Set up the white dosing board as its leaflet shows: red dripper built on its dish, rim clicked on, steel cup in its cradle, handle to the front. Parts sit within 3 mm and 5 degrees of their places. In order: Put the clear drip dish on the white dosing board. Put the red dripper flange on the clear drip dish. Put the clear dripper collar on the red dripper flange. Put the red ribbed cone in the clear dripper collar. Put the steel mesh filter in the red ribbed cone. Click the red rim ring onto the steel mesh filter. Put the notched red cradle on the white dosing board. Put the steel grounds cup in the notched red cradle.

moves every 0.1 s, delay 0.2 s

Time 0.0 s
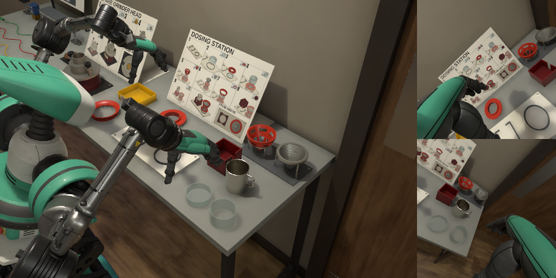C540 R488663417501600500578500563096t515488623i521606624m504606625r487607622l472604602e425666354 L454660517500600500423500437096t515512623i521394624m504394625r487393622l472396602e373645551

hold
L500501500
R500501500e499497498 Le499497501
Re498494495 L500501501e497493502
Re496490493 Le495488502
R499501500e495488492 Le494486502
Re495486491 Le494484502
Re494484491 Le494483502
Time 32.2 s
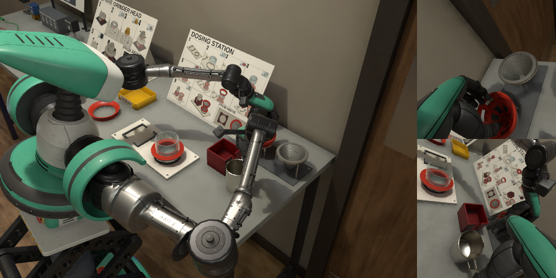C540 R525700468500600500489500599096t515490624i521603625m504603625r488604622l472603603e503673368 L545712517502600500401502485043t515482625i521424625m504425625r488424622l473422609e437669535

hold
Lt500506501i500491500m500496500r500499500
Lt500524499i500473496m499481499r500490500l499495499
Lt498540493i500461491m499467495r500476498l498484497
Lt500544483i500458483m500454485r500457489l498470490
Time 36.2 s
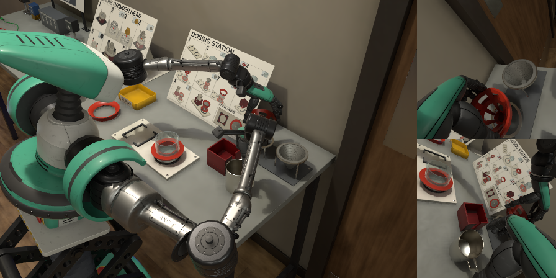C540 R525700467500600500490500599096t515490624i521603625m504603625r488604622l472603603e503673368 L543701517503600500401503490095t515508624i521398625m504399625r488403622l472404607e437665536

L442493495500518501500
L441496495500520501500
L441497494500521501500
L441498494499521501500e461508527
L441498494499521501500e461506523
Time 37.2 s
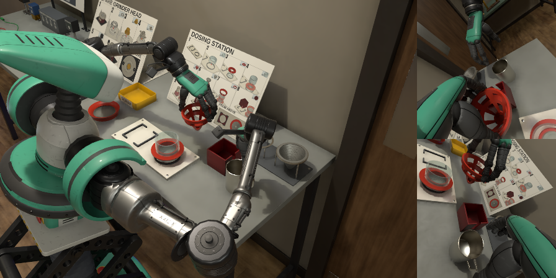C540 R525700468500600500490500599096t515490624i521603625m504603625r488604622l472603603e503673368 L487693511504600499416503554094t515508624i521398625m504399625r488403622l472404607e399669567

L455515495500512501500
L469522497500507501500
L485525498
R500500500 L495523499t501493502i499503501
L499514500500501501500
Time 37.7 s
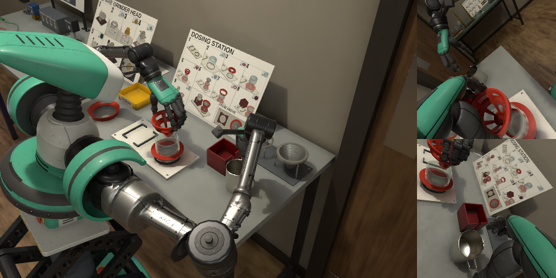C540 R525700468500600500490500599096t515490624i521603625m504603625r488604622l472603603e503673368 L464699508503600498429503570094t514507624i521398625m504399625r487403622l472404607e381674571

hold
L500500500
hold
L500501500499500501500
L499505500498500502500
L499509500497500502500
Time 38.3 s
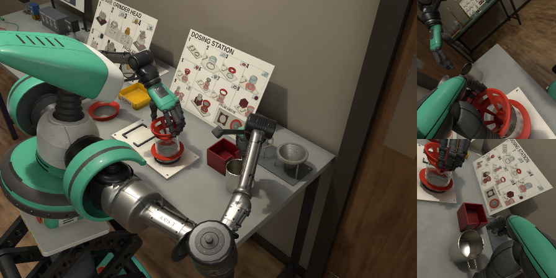C540 R525700468500600500490500599096t515490624i521603625m504603625r488604622l472603603e503673368 L464704508502600498430503571095t515508624i521398625m504399625r487403622l472404607e379677571

L499510501
L500509501
L500508500
L500508499
L499508499
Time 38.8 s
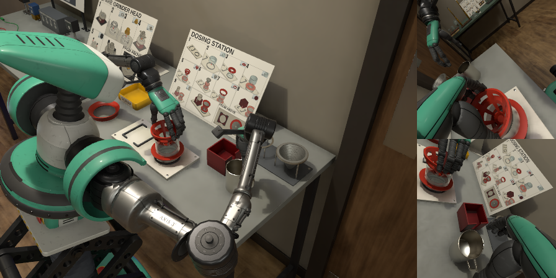C540 R525700468500600500490500599096t515490624i521603625m504603625r488604622l472603603e503673368 L463708508500600495429503571095t515508624i521398625m504399625r487403622l472404607e378679571

L499507500
L500504500
L500502500
hold
hold
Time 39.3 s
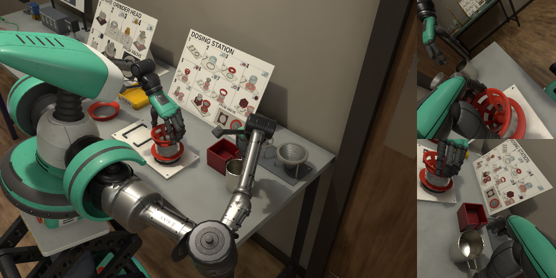C540 R525700468500600500490500599096t515490624i521603625m504603625r488604622l472603603e503673368 L463712508500600495429503571095t515508624i521398625m504399625r487403622l472404607e377680571

hold
Rm500492500r500497500
Rt500499500i497501500m500472494r500475499l501490504
Rt500498499i495502499m501450473r501446482l504461504 Lm499504501r501502500
Rt500498499i495502499m502453459r502443456l507440482
Rm504472459r502465451l506451456
Rm502491476r501490467l503477457
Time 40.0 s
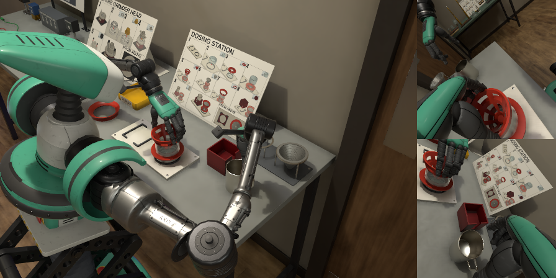C540 R525700468500600500490500599078t515489623i517604625m503560608r488561612l474575609e503673368 L463712508500600495429503571095t515508624i521398625m504399626r488403622l472404607e377680571

Rm500498493
Rm500500497r501500497l500501492
R502500501t500508501i500497501m500500498r501500496l500501496 Lt500495501i500502501m500503500r500501500
R509501506500501500500t500513502i500492502 Lt500498500i500501500m500501500l500499500
R518503512500502500500t500516501i500489501 Lt500501500i500499500m500499500r500499500
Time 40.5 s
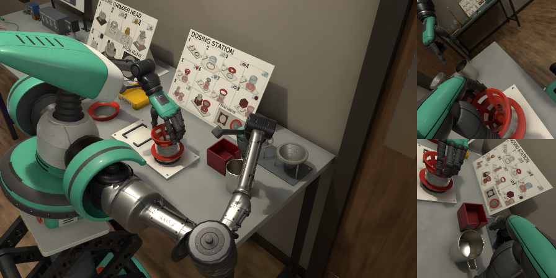C540 R525700468500600500490500599071t515489623i515605624m506544576r490540569l478539562e503673368 L463712508500600495430504571095t515508624i521398625m503399626r488403622l472404607e377680571

R530505520500504500500t500513500i500488500 Lt500501500i500498499m500498500r500498500l500499499
R539506525500506500500t500511500i500489500 Lt500501500i500497499m500497500r500497500l500498499
R544507528500507500500t500512500i500488500 Lt500501500i500496499m500497500r500497500
R546508530500507499500t500508500i500487500e517503539 L500498501t500505498i500492496m500493498r500492500l500494497
R546508530500507499500t500505500i500489500e515501541 L500489500t500509495i500486492m500492497r500487497l500489494
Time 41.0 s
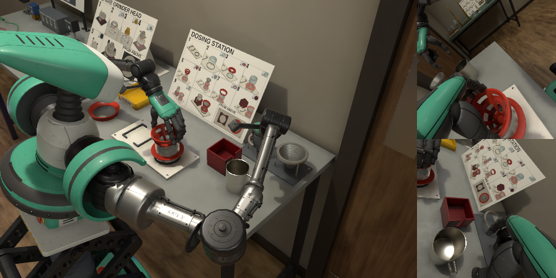C540 R539702476499600500496500600041t515510624i515588625m506544575r491540566l478539560e509675377 L463712508500600495429503571096t515512623i521397625m503397626r488401622l472402606e377680571

R546508529500507499500t500502500i500495500e513500543 L498480501t500506497i500493496l500490494
R544511528500507499500t500502500i500497500 L492475507500499500500i500499499
R539513525500506498500t500503500i500498500 L484475515i500503502
R527514518500504498500t500501500i500497500m500500499l501500499 L472482526500499500500t500499500l500499499
R515513510t500501500i500497500m500500498r500501499 L464491534500498500500
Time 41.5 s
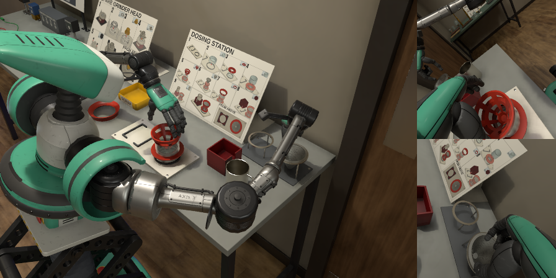C540 R562707492499600500508500600027t515517624i515576625m506544574r491540566l478539560e516677399 L461704510500600495429503570096t515518620i521387620m503389623r488388619l472391599e376678571

R506508504t500502500m500500499r500501500 L460498538500497500500
R502502500t500501500i500501500m500500501l500500501 L459503538
Rl500500501 L460507538501498500500
L461510538501497500500
R500500500 L461514538501497500500
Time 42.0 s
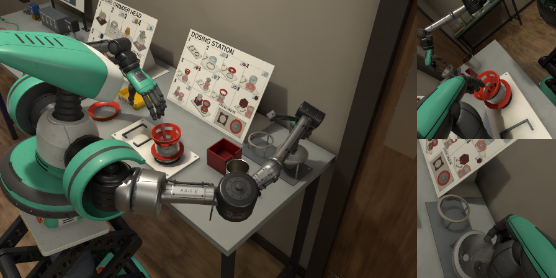C540 R568711496500600500511500599024t515519624i515573625m506544573r491541566l479539559e517678408 L445701526501600495427504568096t515517620i521388621m503388623r488388619l472390598e350674567

L461516538500497500500
L461517537e463488470
L462518537501498501500e471493473
L463518537501497500500e477493475
L463518537501497500500e480493477
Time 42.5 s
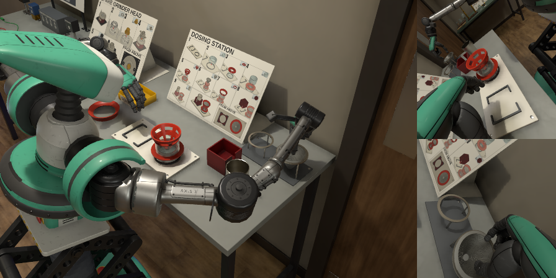C540 R568711495500600500511500599025t515519624i515575625m506544574r491541566l479539560e517678408 L422709547503600496423504564096t515517620i521388621m503388623r488388619l472390598e325667551

L462518537501497500500e485494481
L462519536e490497486
L465520534500498501500
L470522530500498501500
L480520520
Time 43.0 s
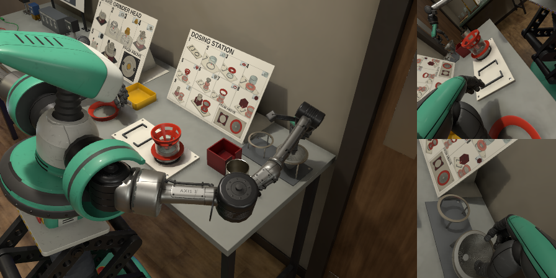C540 R568711495500600500511500599025t515519624i515575625m506544574r491541566l479539560e517678408 L403719566503600497421504561096t515517620i521388621m503388623r488388619l472390598e315664540

L488517511501499500500
L495510504
L499503501
hold
hold
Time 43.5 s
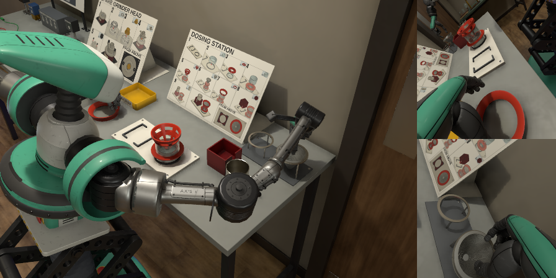C540 R568711496500600500511500599025t515519624i515575625m506544574r491541566l479539560e517678408 L395727574503600498419504559096t515517620i521388621m503388623r488388619l472390598e314664539

R500507499
R501514498500501500500
R501516498
R500513499
R500507500
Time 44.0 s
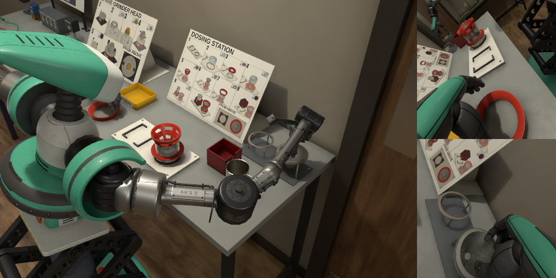C540 R568714495500600500511500599025t515519624i515575625m506544574r491541566l479539560e517679407 L395727574503600498419504559096t515517620i521388621m503388623r488388619l472390598e315664539

hold
hold
hold
Rt498487500i502506501
hold
Ri502505500
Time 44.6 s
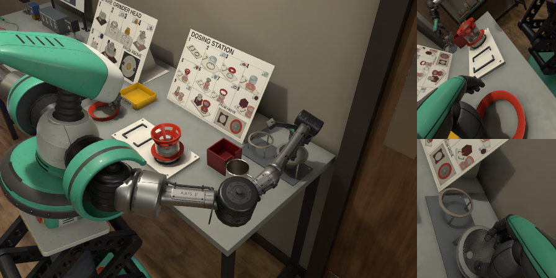C540 R569718495500600500512500599025t515519624i515575625m506544574r491541566l479539560e517681407 L395727574503600498419504559096t515517620i521388621m503388623r488388619l472390598e315664539

Rt499493499i502503499
Rt499491499i502503500
Ri502504500
Ri503506500
Rt500491499
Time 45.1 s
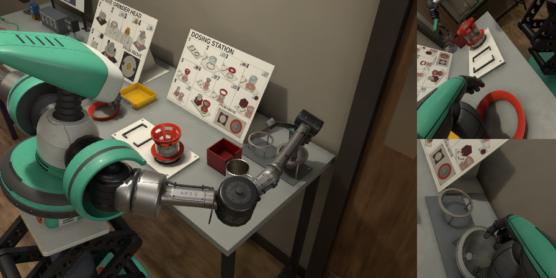C540 R569717495500600500512500599036t513510624i519579626m506544574r491541566l479539560e517681407 L395727574503600498419504559096t515517620i521388621m503388623r488388619l472390598e315664539

Rt500490499i503507500
Rt499488500
hold
hold
R499495499i499507500
R499488499i498507500
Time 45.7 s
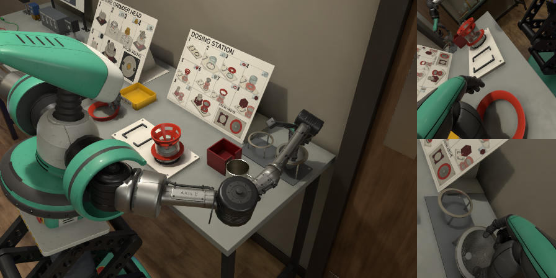C540 R569717495500600500512500599036t513510625i521579626m506544574r491541566l479539560e517681407 L395727574503600498419504559096t515517620i521388621m503388623r488388619l472390598e315664539

R500475499e501488502
R500463500i498507500e501483504
R499454501i500507500e501480506
R495454501500499501500i501507500
R481461503500496501500
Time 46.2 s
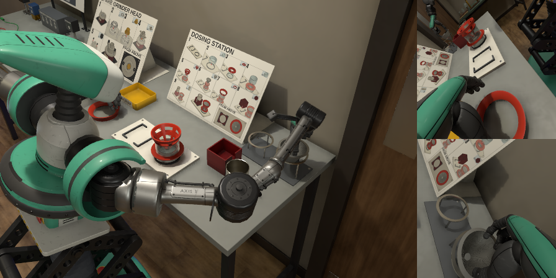C540 R569708495500600500512500599037t513508625i519578626m506544574r491541566l479539560e517677407 L395727573503600498419504559096t515517620i521388621m503388623r488388619l472390598e315663539

R465472505500494500500
R451481507500492500500
R445486508500491500500
R442490508500490501500
R442491508500489501500e499497491
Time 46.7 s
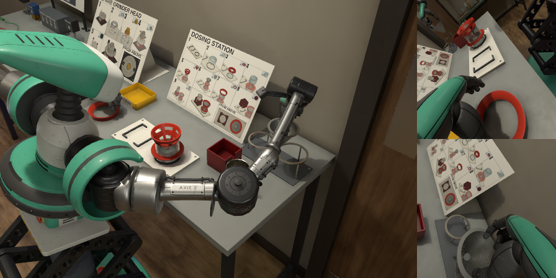C540 R556691497500600500504500600038t513508625i520578625m506544574r491541566l479539560e517671406 L395727574503600498419504559096t515517620i521388621m503388623r488388619l472390598e315663539

R442492508500489501500
R442491508500489501500
R441491508500488501500
R441491508500488501500
R442492508500488501500
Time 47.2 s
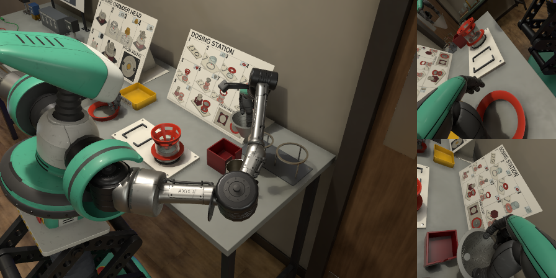C540 R529687500501600500487500599038t513508625i520578625m506544574r491541566l479539560e517671402 L395727574503600498419504559096t515517620i521388621m503388623r488388619l472390598e315663539

R442492509500489501500e501495512
R442493508500489501500e501494515
R442495508500489501500e501495518
R442497508500490501500e500495522
R442499508500491501500
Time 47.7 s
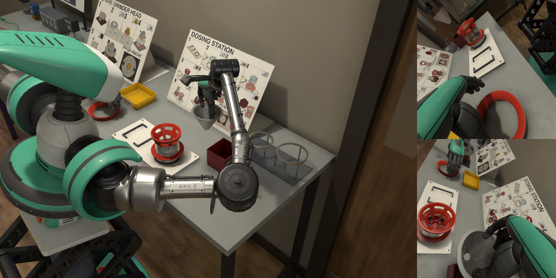C540 R495682504500600500466500594038t513508625i520578625m506544574r491541566l479539560e517669408 L395727574503600498419504559096t515517620i521388621m503388623r488388619l472390598e315663539

R447505507501492501500
R455514506501493500500
R472526503500496500500 L500500500
R487536501
R497535499
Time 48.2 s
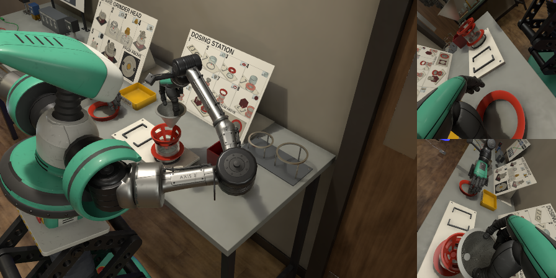C540 R468685508500600500451500587038t513508625i520578625m506544574r491541566l479539560e517668419 L395727574503600498419504559096t515517620i521388621m503388623r488388619l472390598e315663539

R500527499e501510493
R500514499
R500505500
hold
hold
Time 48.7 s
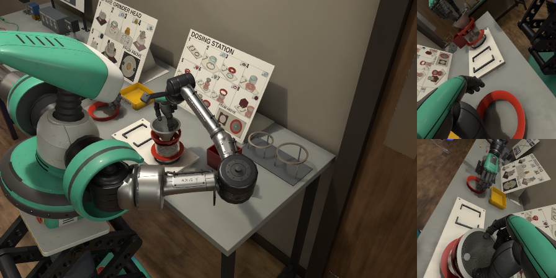C540 R464699508500600499450501587038t513507625i520578625m506544574r491541566l479539560e517673418 L395727574503600498419504559096t515517620i521388621m503388623r488388619l472390598e315664539

R499503501502500499500 Lt500503498i500497498m501497497r500497498l500497498
R498506502503500497500 Lt500507496i500492494m501491494r500492494l500492494
R498507502503500496500 Lt500512493i500489492m500489492r500489492l499491492
R499506502503500497500 Lt500509495l499495495
R499507501 Lm500496497l499496496
